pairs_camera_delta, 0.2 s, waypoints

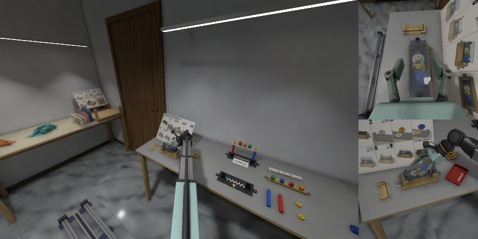R -84 232 1155, -64 42 64, 55 -33 77, 70. Camera 771, 0 -92 -40

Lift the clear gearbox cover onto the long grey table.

position x=+0 y=+0 z=+0 rotation rx=+0.4 ry=-0.4 rz=-0.3 grip=-40
